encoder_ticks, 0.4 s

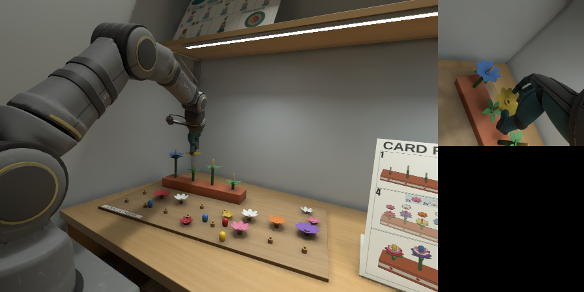R joints -7 37 11 72 7 36 -22, 618 181 147, -1 0 -100, 86 51 -1, 25, tips 13 13 90, 13 66 92, 5 37 58. Torso joints 497. Base. Camera -11 -340 314, 83 54 -16, 55 -83 5
1972,2474,2170,2869,2128,2459,1801,25,13,13,90,13,66,92,5,37,58,497,0,0,2048

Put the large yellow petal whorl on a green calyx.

1975,2484,2170,2858,2128,2457,1797,22,13,15,90,13,64,91,5,37,58,497,0,0,2048
